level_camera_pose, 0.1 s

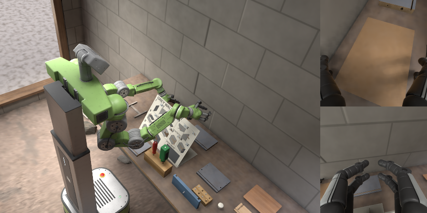R 385 1195 1270, 78 43 46, 51 0 -86, 20, tips 18 -18 146, 18 18 147, -18 18 146, -18 -18 147. L 221 1527 1620, 52 79 -32, -51 0 -86, 126, tips 18 100 128, 18 -101 129, -18 -101 129, -18 101 129. Base. Camera 2340, 6 67 74, 100 -8 0
R596799568578543546551500414020t500500500i500500500m500500500r500500500 L555882655552579468449500414126t500500500i500500500m500500500r500500500 B500500500

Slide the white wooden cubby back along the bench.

Rt500499501m500501500 L555882655553579469449500414126
